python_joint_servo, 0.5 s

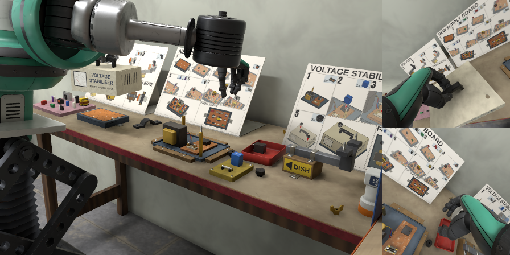R joints 85 62 -80 105 56 -64 50, 579 -250 912, 1 1 -100, 100 -1 1, 37, tips 15 20 125, 23 75 127, 6 68 124, -10 40 66, -21 39 60. L joints 91 63 -75 134 57 -92 78, 449 179 985, -1 0 -100, -98 -19 0, 8, tips 15 -36 124, 24 -59 125, 8 -59 126, -9 -34 65, -21 -40 53. Torso joints 226. Base. Camera -419 -915 1192, 73 60 -32, 64 -77 1
right.servo_j([1.484, 1.082, -1.394, 1.836, 0.981, -1.108, 0.869])
right.gripper.move(0.037)
right.move_thumb(0.015, 0.020, 0.125)
right.move_index(0.023, 0.075, 0.127)
right.move_middle(0.006, 0.068, 0.124)
right.move_ring(-0.010, 0.040, 0.066)
right.move_little(-0.021, 0.039, 0.060)
left.servo_j([1.582, 1.105, -1.300, 2.340, 0.998, -1.606, 1.366])
left.gripper.move(0.008)
left.move_thumb(0.015, -0.036, 0.124)
left.move_index(0.024, -0.059, 0.125)
left.move_middle(0.008, -0.059, 0.126)
left.move_ring(-0.009, -0.034, 0.065)
left.move_little(-0.021, -0.040, 0.053)
torso.move(0.226)
base.move(0.000, 0.000, 0.000)

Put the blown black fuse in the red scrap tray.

right.gripper.move(0.072)
right.move_thumb(0.015, -0.012, 0.124)
right.move_index(0.015, 0.106, 0.124)
right.move_middle(0.006, 0.044, 0.076)
right.move_little(-0.022, 0.039, 0.059)
left.servo_j([1.584, 1.105, -1.298, 2.340, 1.000, -1.608, 1.365])
left.gripper.move(0.000)
left.move_thumb(0.019, -0.067, 0.108)
left.move_index(0.021, -0.043, 0.118)
left.move_middle(0.006, -0.045, 0.118)
left.move_ring(-0.009, -0.034, 0.066)
left.move_little(-0.021, -0.040, 0.052)
